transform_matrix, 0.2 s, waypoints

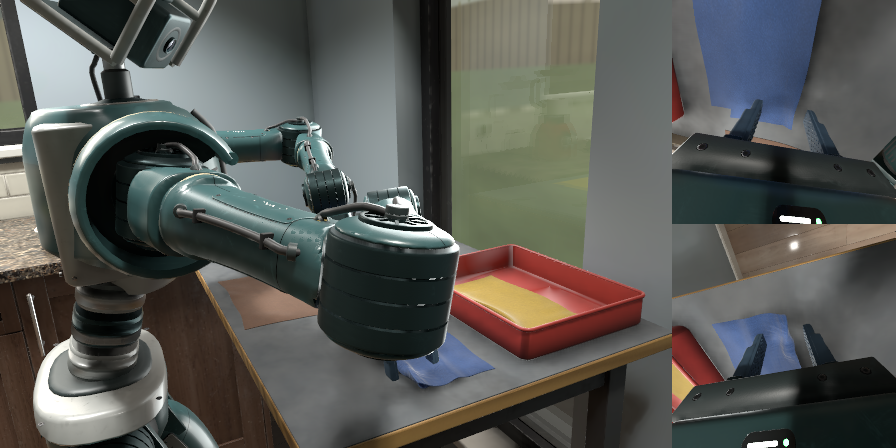R 331 -257 32, 11 -1 -99, -99 -2 -11, 52. L 322 -72 31, 12 0 -99, -99 -2 -12, 58. Base. Camera 10 -812 406, 36 89 -27, 92 -39 -6
right matrix: 0.017 -0.994 0.110 0.331 -1.000 -0.017 -0.006 -0.257 0.008 -0.110 -0.994 0.032; gripper: 0.052
left matrix: 0.019 -0.993 0.119 0.322 -1.000 -0.019 0.004 -0.072 -0.002 -0.119 -0.993 0.031; gripper: 0.058
base: 0.000 0.000 0.000

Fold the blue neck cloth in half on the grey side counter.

right matrix: 0.017 -0.994 0.112 0.332 -1.000 -0.017 0.000 -0.257 0.002 -0.112 -0.994 0.031
left matrix: 0.019 -0.993 0.119 0.322 -1.000 -0.019 0.003 -0.072 -0.001 -0.119 -0.993 0.027
base: 0.000 -0.001 0.000
